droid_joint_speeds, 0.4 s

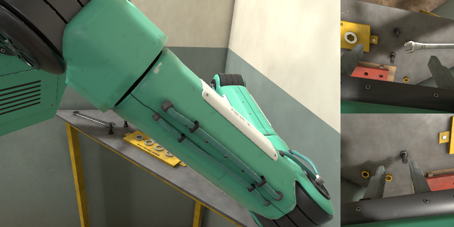R joints 35 39 -47 103 -129 99 -135, 537 -242 949, -1 0 -100, 0 100 0, 40. L joints 37 40 -50 115 -125 105 -124, 487 203 1001, -1 0 -100, 0 100 0, 110. Torso joints 813. Base. Camera -83 -532 1403, 71 55 -45, 63 -78 4

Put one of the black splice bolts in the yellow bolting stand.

[0.03, -0.09, -0.05, -0.12, -0.05, -0.04, -0.01, 0.63, 0.00, 0.00, 0.00, 0.00, 0.00, 0.00, 0.00, 0.00, -0.001, 0.000, 0.000, 0.000]
